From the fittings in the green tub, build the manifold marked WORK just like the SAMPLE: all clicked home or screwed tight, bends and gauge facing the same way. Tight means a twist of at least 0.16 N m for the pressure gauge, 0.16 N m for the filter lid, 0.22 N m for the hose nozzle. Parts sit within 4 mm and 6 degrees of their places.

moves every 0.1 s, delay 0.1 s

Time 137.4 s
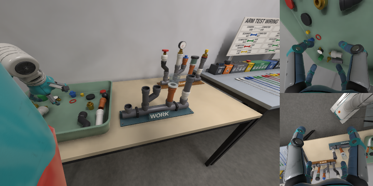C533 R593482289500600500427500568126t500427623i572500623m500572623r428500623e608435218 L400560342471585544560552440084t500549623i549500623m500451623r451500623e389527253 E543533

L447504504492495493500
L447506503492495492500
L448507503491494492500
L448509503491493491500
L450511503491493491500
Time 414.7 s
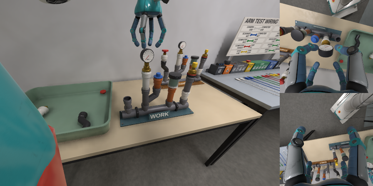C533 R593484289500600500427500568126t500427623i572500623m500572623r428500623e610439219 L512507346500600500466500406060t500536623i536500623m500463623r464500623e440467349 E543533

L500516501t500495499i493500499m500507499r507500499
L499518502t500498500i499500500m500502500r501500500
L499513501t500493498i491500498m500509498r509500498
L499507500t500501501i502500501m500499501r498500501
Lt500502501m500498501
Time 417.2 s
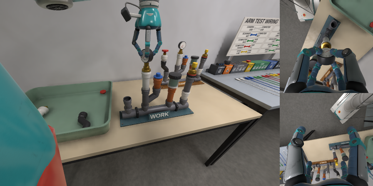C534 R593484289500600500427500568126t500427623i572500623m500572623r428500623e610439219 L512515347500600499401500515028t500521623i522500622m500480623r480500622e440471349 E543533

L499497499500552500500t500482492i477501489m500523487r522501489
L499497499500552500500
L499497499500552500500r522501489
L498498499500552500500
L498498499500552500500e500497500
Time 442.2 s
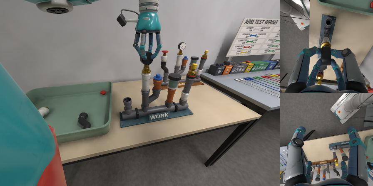C534 R593486289500600500427500568126t500427623i572500623m500572623r428500623e610440219 L512517347501600499412501547027t500519622i522500622m500479622r479500622e439473349 E543533

L499497499500553501500
L499497499500553501500
L498497499500553501500
L498497499500553500500i468499479r531499480
L498497499501553500500i468499479r531499480
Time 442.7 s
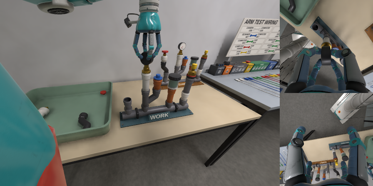C533 R593486289500600500427500568126t500427623i572500623m500572623r428500623e610440219 L512517347500600499490501600027t500519622i522500622m500479622r479500622e440473349 E543533

L498497499501553500500i468499479r531499480
L499497500501552501500i468499479r531499480
L499497500500552501500i468499479r531499480
L498497500500553500500i468499479r531499480
L498497500501553500500i468498479r531498480
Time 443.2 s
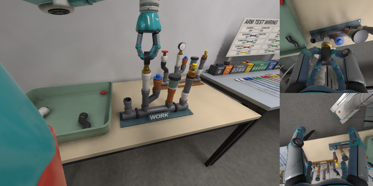C533 R593486289500600500427500568126t500427623i572500623m500572623r428500623e610440219 L512517347500600499577501564027t500519622i522500622m500479622r479500622e440474349 E543533

L499497500501549500500i468498479r531498480
L499497500501531500500i468498479r531498480
Li468498479r531498480
Li468498479r531498480
L499497500500500500500i468498479r531498480
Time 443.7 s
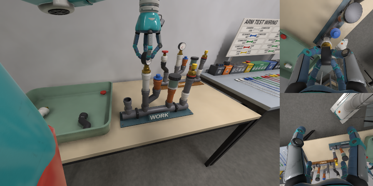C533 R593486289500600500427500568126t500427623i572500623m500572623r428500623e610440219 L512518347500600499599500512027t500519622i522500622m500479622r479500622e440474349 E543533

Li468498479r531498480
Li468498479r531498480
Lt500485492i475498486m500526486r525498486
Lt500495498i491499497m500509497r509499497
Lt500501500i501500500m500499500r499500500
Lt500502500i502500500m500498500r498500500
Lt500503500i503500500m500497500r497500500
Lt500503500i503500500m500497500r496500500
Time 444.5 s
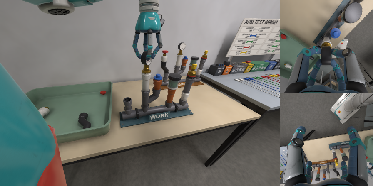C533 R593486289500600500427500568126t500427623i572500623m500572623r428500623e610440219 L512517347500600499599500511032t500522622i524500623m500476623r477500623e440474349 E543533

Lt500513500i513500500m500487500r487500500
Lt500516500i511500500r485500500
Lt500511500r490500500
Lt500503500r496500500
L499498499500496500500
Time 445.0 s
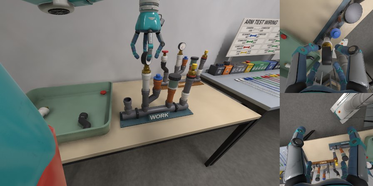C533 R593486289500600500427500568126t500427623i572500623m500572623r428500623e610440219 L512517347500600499599500512060t500538623i536500623m500464623r463500623e440473349 E543533

L499498499500478500500
L499498499501459500500
L500498499501450500500
L500498499500448500500
L500499499500447500500
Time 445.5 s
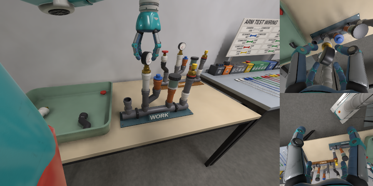C533 R593486289500600500427500568126t500427623i572500623m500572623r428500623e610440219 L512517347500600500568501573060t500537623i537500623m500463623r463500623e440474349 E543533

L499499499500447500500
L499498499500447500500
L499498499500451500500
L500498499500469500500
hold
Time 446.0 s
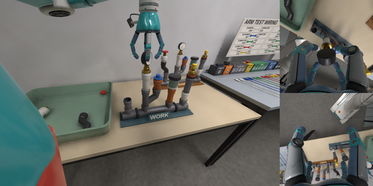C533 R593486289500600500427500568126t500427623i572500623m500572623r428500623e610440219 L512517347500600499490501599060t500537623i537500623m500463623r463500623e440475349 E543533

hold
hold
Lt500496500i495500500m500505500r505500500
hold
Lt500496500i495500500m500505500r505500500
Lt500496500i495500500m500505500r505500500
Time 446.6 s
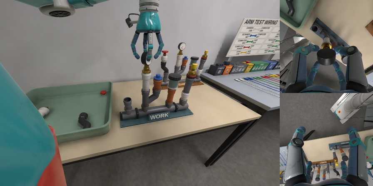C533 R593486289500600500427500568126t500427623i572500623m500572623r428500623e610440219 L512517347500600499489501599053t500533623i533500623m500467623r467500623e440475349 E543533

Lt500496500i495500500m500505500r505500500
Lt500496500i495500500m500505500r505500500
Lt500496500i495500500m500505500r505500500
Lt500496500i495500500m500505500r505500500
Lt500496500i495500500m500505500r505500500
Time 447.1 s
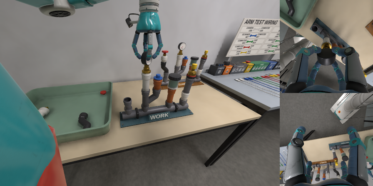C533 R593486289500600500427500568126t500427623i572500623m500572623r428500623e610440219 L512517347500600499489501599039t500527623i525500623m500474623r474500623e440475349 E543533

Lt500496500i495500500m500505500r505500500
Lt500496500i495500500m500501500r505500500
Lt500501500i499500499m500502499r501500499
Lt500492497i486500494m500515494r514500494
Lt500483491i474500485m500528485r526500486
Lt500477487i467500478m500534478r532500479
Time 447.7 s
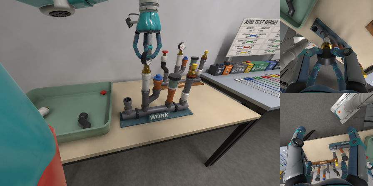C533 R593486289500600500427500568126t500427623i572500623m500572623r428500623e610440219 L512517347500600499489501599032t500523622i521500623m500478623r479500622e440475349 E543533

Li468500479m500532479r531500480
L499497500501503500500
L499498500501510500500t500480489
L499498499500517500500
L499498500500522500500
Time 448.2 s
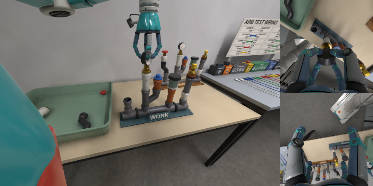C533 R593486289500600500427500568126t500427623i572500623m500572623r428500623e610440219 L512518347500600499499501600029t500521621i521500622m500479622r480500622e440475349 E543533

L499498500500526500500
L499498499501527500500
L499498499501527500500
L499498500500526500500e500497500
L499498500500521500500
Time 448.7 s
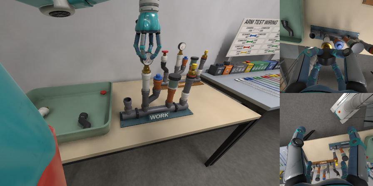C533 R593486289500600500427500568126t500427623i572500623m500572623r428500623e610440219 L512518347500600499544501590029t500521621i520500622m500479622r480500622e440475349 E543533

L499498500501511500500
L499498499501504500500
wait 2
Lt500489496i483500492m500518492r517500492
Lt500501500i499500500m500501500r501500500
Lt500501500i501500500m500499500r499500500
L499497500t500502500i502500500m500498500r498500500
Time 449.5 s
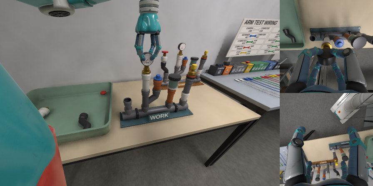C533 R593486289500600500427500568126t500427623i572500623m500572623r428500623e610440219 L512518347500600500556500583033t500523622i522500623m500477623r478500623e440475349 E543533

Lt500503500i503500500m500497500r497500500
L499495499t500509500i510500500m500491500r490500500
L499484499t500520500i520500500m500480499r479500500
L498474499500498500500t500525501i525500500m500473499r474500500
L489473498499491499500t500517501m500480500
L478478497499484498500m500490500r489500500
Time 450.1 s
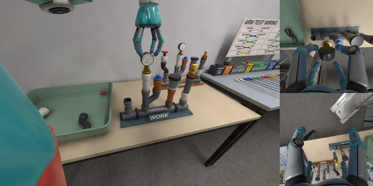C533 R593486289500600500427500568126t500427623i572500623m500572623r428500623e610440219 L512512347500600500556500583070t500543623i539500623m500459623r460500623e440472349 E543533

L468487496499482499500r496500500
L464495494499481500500
L464502493499481500500
L464507493499481500500
L464511493499482501500
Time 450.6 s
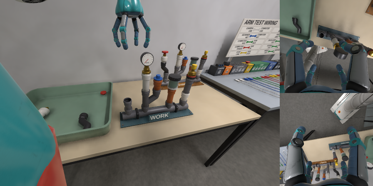C533 R593486289500600500427500568126t500427623i572500623m500572623r428500623e610440219 L496507345502600499526501597087t500550623i550500623m500450623r450500623e423467345 E543533

L464514492499482501500
L465518492500481502500
L466520492500481502500
L467522491500482502500
L467524491500482502500
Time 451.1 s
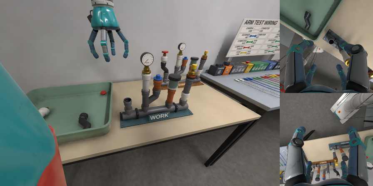C533 R593486289500600500427500568126t500427623i572500623m500572623r428500623e610440219 L477517342500600498491502600087t500550623i550500623m500450623r450500623e405459336 E543533

L468525491500482502500
L469526492500481502500
L470528492501481502500
L471530492501482502500
L473530491501482502500
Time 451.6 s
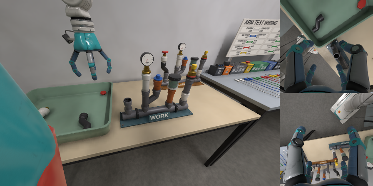C533 R593486289500600500427500568126t500427623i572500623m500572623r428500623e610440219 L460532337497600498457500590087t500550623i550500623m500450623r450500623e396450326 E543533

L473531491501482502500
L474531492501482502500
L476532492501481503500
L478533493501481503500
L478533493501482502500
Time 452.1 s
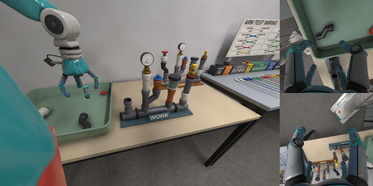C533 R593486289500600500427500568126t500427623i572500623m500572623r428500623e610440219 L445552333493600498427496568087t500550623i550500623m500450623r450500623e393453325 E543533

L480533493502482502500
L482532493502482503500
L484532494502481503500
L486530495502482502500
L490526496501484502500e501522503
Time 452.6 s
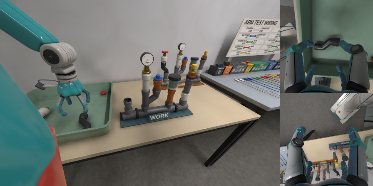C533 R593486289500600500427500568126t500427623i572500623m500572623r428500623e610440219 L435570329489599498408491539087t500550623i550500623m500450623r450500623e392465326 E543533

L494521498501486502500e502520503
L498511500501491501500e502512502
L499503499
hold
hold
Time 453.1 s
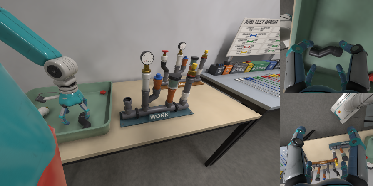C533 R593485289500600500427500568126t500427623i572500623m500572623r428500623e610439219 L433577329488599497403489522087t500550623i550500623m500450623r450500623e392469327 E543533

hold
L500499500e494506495
Le490511492
Le491511491
Le491510491
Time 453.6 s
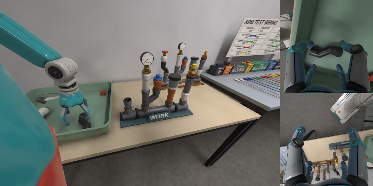C533 R593486289500600500427500568126t500427623i572500623m500572623r428500623e610440219 L433578329488599497403489522087t500550623i550500623m500450623r450500623e390472325 E543533

Le489513488
L501498499e490517487
Le490518486
L500499500e488520483
Le488524480
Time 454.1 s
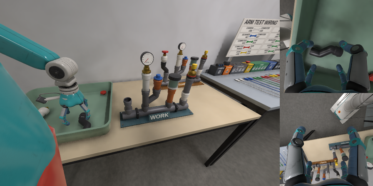C533 R593486289500600500427500568126t500427623i572500623m500572623r428500623e610440219 L433578329488599497403489522087t500550623i550500623m500450623r450500623e385479319 E543533

Le489527478
L500499499e490529476
Le492531474
Le496534473
L501498500e498535472
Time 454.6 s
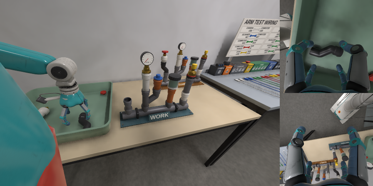C533 R593486289500600500427500568126t500427623i572500623m500572623r428500623e610440219 L433578329488599497403489522087t500550623i550500623m500450623r450500623e379493307 E543533

Le502536471
Le505536471
L500499500e509536471
Le512535472
L500498501501501500500e515533473
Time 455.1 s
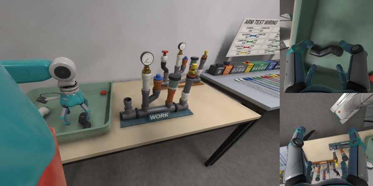C533 R593486289500600500427500568126t500427623i572500623m500572623r428500623e610440219 L433578329488599497403489522087t500550623i550500623m500450623r450500623e382516288 E543533

Le512523481
L500499499
L500499499
hold
hold
L503508502
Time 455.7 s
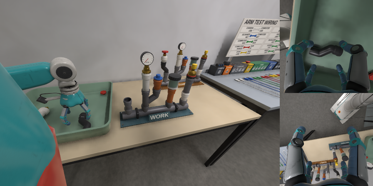C533 R593486289500600500427500568126t500427623i572500623m500572623r428500623e610440219 L433578329488599497403489522087t500550623i550500623m500450623r450500623e385522283 E543533

L506519504
L506525504500500501500
L504526502
L502522500
L500516500
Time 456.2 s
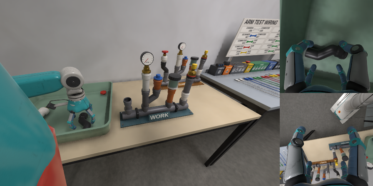C533 R593486289500600500427500568126t500427623i572500623m500572623r428500623e610440219 L435588330487599497403488523087t500550623i550500623m500450623r450500623e388526284 E543533

L500508500
L500502500
hold
hold
Lt500495500i494500500m500505500r505500500
hold
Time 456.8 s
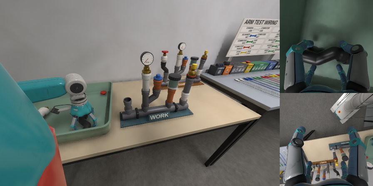C533 R593486289500600500427500568126t500427623i572500623m500572623r428500623e610440219 L436593331487599497403488523087t500550623i550500623m500450623r450500623e390527284 E543533

Lt500495500m500505500r505500500
Lt500496500i495500500m500505500r505500500
Lt500496500i495500500m500505500r505500500
Lt500496500i495500500m500505500r505500500
Lt500500499i495500500m500501500r505500500
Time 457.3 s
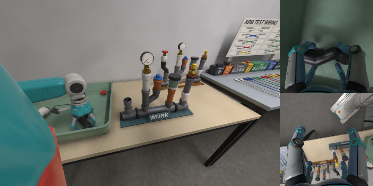C533 R593486289500600500427500568126t500427623i572500623m500572623r428500623e610440219 L436593330487599497403488523074t500544623i543500623m500456623r456500623e390527284 E543533

Lt500501500i495500500r505500500
Li495500500r505500500
Li495500500r505500500
Li495500500r505500500
Li495500500r505500500
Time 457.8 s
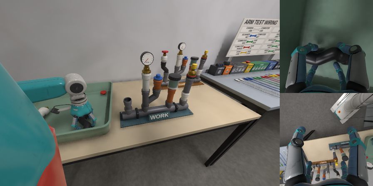C533 R593486289500600500427500568126t500427623i572500623m500572623r428500623e610440219 L436593330487599497403488523074t500544623i536500623m500457623r463500623e390527284 E543533

Li495500500r505500500
Li495500500r505500500
Li495500500r505500500
Li495500500r505500500
Li495500500r505500500
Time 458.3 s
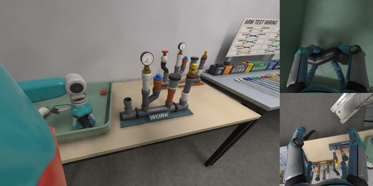C533 R593486289500600500427500568126t500427623i572500623m500572623r428500623e610440219 L436593330487599497403488523074t500544623i528500623m500457623r471500623e390527284 E543533

Li495500500r505500500
Li495500500r506500500
Li495500500r506500500
Li495500500r506500500
Li501500500m500499500r506500500
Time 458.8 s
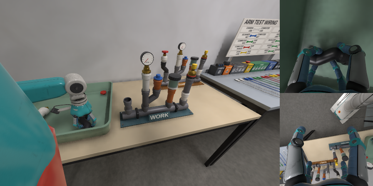C533 R593486289500600500427500568126t500427623i572500623m500572623r428500623e610440219 L436593330487599497403488523074t500544623i522500623m500457623r479500624e390527284 E543533

Lt500499500i498500499m500502500r502500499
Lt500488498i485500493m500516497r515500492
Lt500478495i472500485m500530492r526500484
L500499499t500473492i466500477m500537486r532500477
Lt500475492
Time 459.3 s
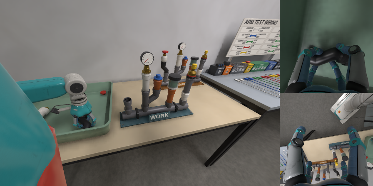C533 R593486289500600500427500568126t500427623i572500623m500572623r428500623e610440219 L436593330487599497403488523068t500541623i521500623m500460623r482500622e390527284 E543533

hold
L499496500i467500478m500535487r531500479
L499484500
L500471500501500500500e494494500
L500470499507500501500e492494495
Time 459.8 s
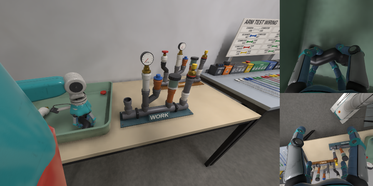C533 R593486289500600500427500568126t500427623i572500623m500572623r428500623e610440219 L435591330487599497403488523066t500540623i520500622m500460622r483500622e389526284 E543533

L500476499512500502500e491495490
L501482499516500502500
L502485500518500502500
L503487500519500503500
L504486500520500503500
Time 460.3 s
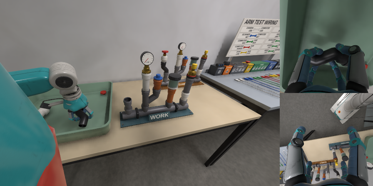C533 R593486289500600500427500568126t500427623i572500623m500572623r428500623e610440219 L436579331484597520404480519066t500540623i520500622m500460622r483500622e385523279 E543533

L506485501519500503500
L507485501519500503500
L509485502519500502500
L511484502519501502500
L514482502519501503500
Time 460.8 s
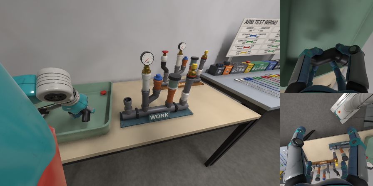C533 R593486289500600500427500568126t500427623i572500623m500572623r428500623e610440219 L439572333478583552405469509066t500540623i520500622m500460622r483500622e385525273 E543533

L516481503520500503500
L518480503520500503500
L521480503519501503500
L524478504519501503500
L528477505520501503500
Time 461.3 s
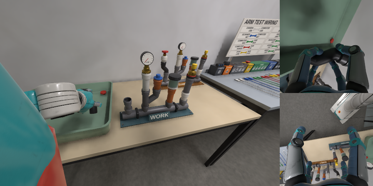C533 R593486289500600500427500568126t500427623i572500623m500572623r428500623e610440219 L448562335475558578407463498066t500540623i520500622m500460622r483500622e392531272 E543533

L533476505520501503500e532522500
L537475505519501503500e537523496
L541475504519501502500
L544475505519502502500r530500480
L543480505517502502500
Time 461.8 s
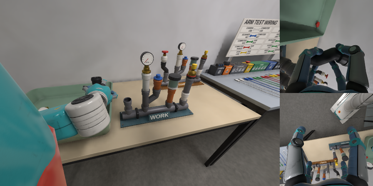C533 R593486289500600500427500568126t500427623i572500623m500572623r428500623e610440219 L467549338474525593409460486066t500540623i520500622m500460622r483500622e410543274 E543533

L539486504514502501500
L529496502511502500500
L518504501508502500500
L508505501505501500500
L502502500
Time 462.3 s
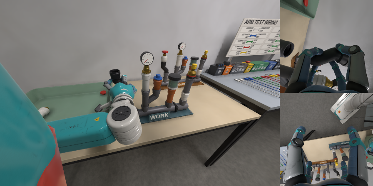C533 R593486289500600500427500568126t500427623i572500623m500572623r428500623e610440219 L485544340477502597409463480066t500540623i520500622m500460622r483500622e425547280 E543533

hold
hold
hold
L499499500499499500500
L499501501499498500500
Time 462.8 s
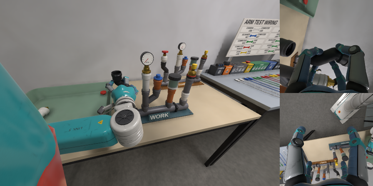C533 R593486289500600500427500568126t500427623i572500623m500572623r428500623e610440219 L486545340478500597409463479066t500540623i520500622m500460622r483500622e426547280 E543533

L500503501499497500500
L500504501498497499500
L499503501498497499500e507503491
L499503501499497499500e508503487
L499504500499497500500e506502490
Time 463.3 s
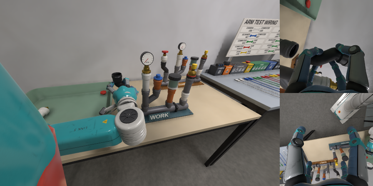C533 R593486289500600500427500568126t500427623i572500623m500572623r428500623e610440219 L486547341473503596410463476066t500540623i520500622m500460622r483500622e428548278 E543533

L499504500e503501496
L499503500i467499477r530499481
L500503500
L500503499
L500503499
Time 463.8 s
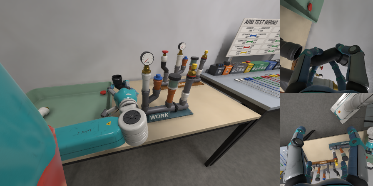C533 R593486289500600500427500568126t500427623i572500623m500572623r428500623e610440219 L486551341470504595411463474066t500540623i520500622m500460622r483500622e430549275 E543533

L499504499
L499504500
L500503500
L500503500
L500503499
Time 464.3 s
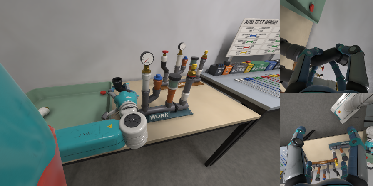C533 R593486289500600500427500568126t500427623i572500623m500572623r428500623e610440219 L486553341470504595411463474066t500540623i520500622m500460622r483500622e430549275 E543533

L500504499
L500504500
L500504500
L500504500
L500503500
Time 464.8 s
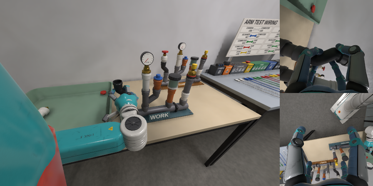C533 R593486289500600500427500568126t500427623i572500623m500572623r428500623e610440219 L485556341470504595411463474066t500540623i520500622m500460622r482500622e430549275 E543533

L500503500
L500504500
L500504500i467499478m499535487r529499481
L500503500
L500503500
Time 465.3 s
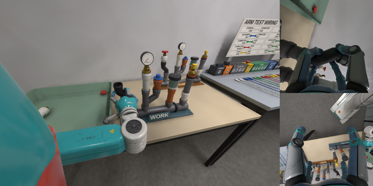C533 R593486289500600500427500568126t500427623i572500623m500572623r428500623e610440219 L485559341470504595411463474066t500540623i520500622m500460622r482500622e431549275 E543533

L500503500
L500504500
L500505500
L501506500
L501507500
